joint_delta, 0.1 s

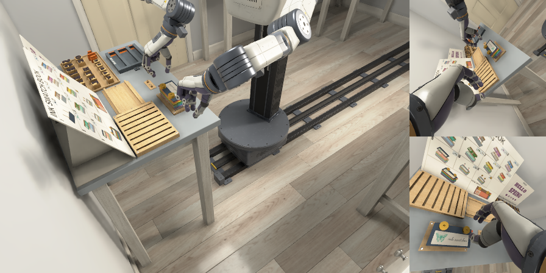R joints 88 13 -89 89 52 -101 103, 600 -18 927, 0 0 -100, 86 -52 0, 35, tips 15 21 124, 24 72 125, 6 72 125, -10 41 64, -22 40 58. L joints 81 24 -34 27 85 -100 -106, 711 276 977, 27 -17 -95, 23 97 -11, 13, tips 15 -33 125, 24 -60 125, 7 -61 126, -10 -40 66, -21 -39 60. Torso joints 627. Base. Camera 1077 716 1467, -46 -51 -72, -69 72 -6

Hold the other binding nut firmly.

R524572518587521532412499t500499500i500500500m500500500r500499502l500500501 L499500500504500500503501t500500500r500500500l500500500 B500500500
